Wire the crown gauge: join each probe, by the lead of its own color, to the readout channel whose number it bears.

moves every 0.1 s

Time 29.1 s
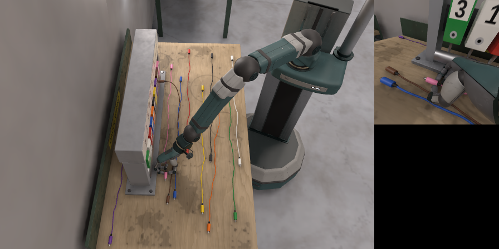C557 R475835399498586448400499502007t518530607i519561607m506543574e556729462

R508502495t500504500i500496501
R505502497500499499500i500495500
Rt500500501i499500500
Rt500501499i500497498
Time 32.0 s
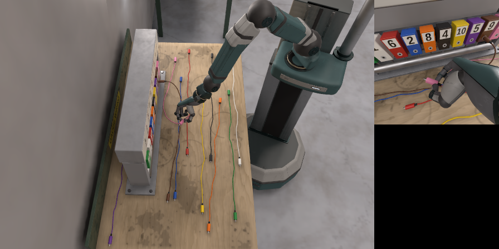C557 R495809455486575435424534555002t517534606i518557608m507545563e565684486

R510497552495518494500
R508497551495518495500
R507498549496518495500
R506499548496518495500
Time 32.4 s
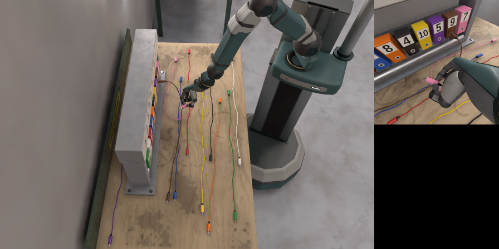C557 R498807475475572435443543570002t517534606i518557608m507545563e567679496

R505499548496518495500
R502499548496518495500
R501500546495518495500
R498501546495518496500
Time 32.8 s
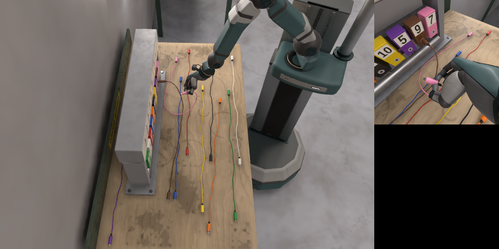C557 R499807495462569438467552579002t517534606i519557608m507545563e568677505

R496501546496518496500
R492501546495518497500
R488501546495518497500
R480502545495518496500
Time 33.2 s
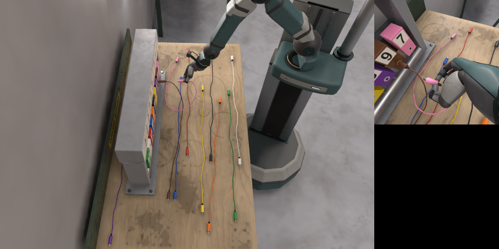C557 R494807513450567445491559580002t517534606i519557608m507545563e567678513

R473503541495516496500
R470502529496512497500
R473500516497507498500
R478499507
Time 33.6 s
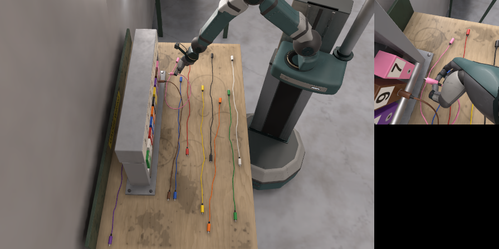C557 R483808523445567450505563578002t517534606i519557608m507545563e563683518

R485499504500501500500
R492500502
hold
hold
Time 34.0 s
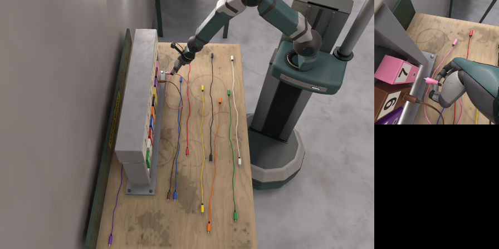C557 R479808524445567450506563577002t517534606i519557608m507545563e561685518

hold
hold
hold
hold
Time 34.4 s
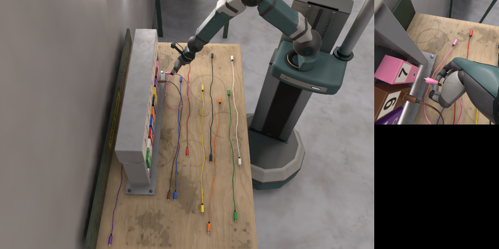C557 R479808524445566450506563577002t517534606i519557608m507545563e561685518

R494500501500499498500
R488500502500498496500
R486500502
R488500501
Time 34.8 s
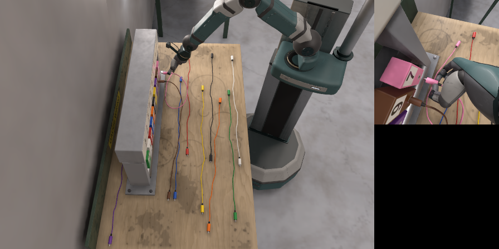C557 R474808525448569449507563578002t517534606i519557608m507545563e559688519

R492500500
R494500500
R495499500
R496499500
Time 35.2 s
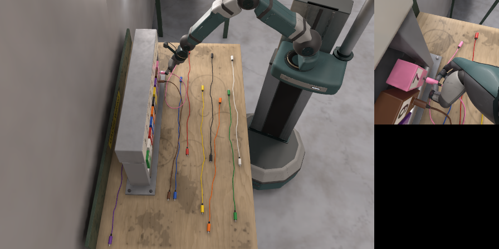C557 R472808525448568449507563577002t517534606i519557608m507545563e558689519

R496500500
R496500500
hold
hold
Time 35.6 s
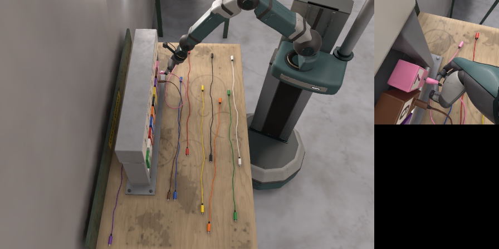C557 R471808525448568449507563577002t517534606i518557608m507545563e558690519

R495498500500499499500t503514493i503487492
R493497500500498498500t503520488i504481487
R491497499t504521487i505480486
R490498499500499499500t504521487i505479486
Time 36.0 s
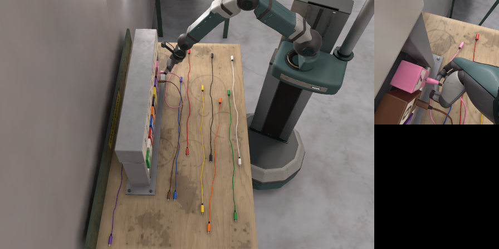C557 R470808525450570448507563578001t516535605i518557608m507545563e557690519

R490497499
R490497499
R490498499
R490499499
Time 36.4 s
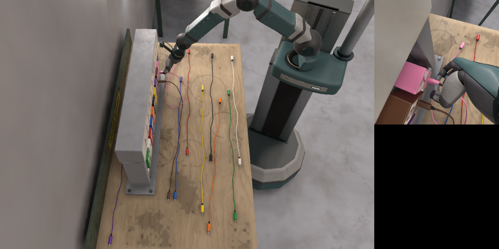C557 R469807525451570448508563577001t515536605i518558608m507545563e557691519

hold
R492498500
hold
R492497499
hold
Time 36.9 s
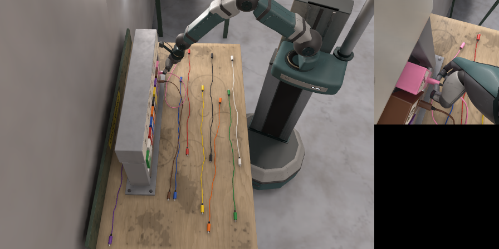C557 R469808525451570448508563577001t515536605i518558608m507545563e557691519

hold
R497499499
R501500499500500500500
R502500499
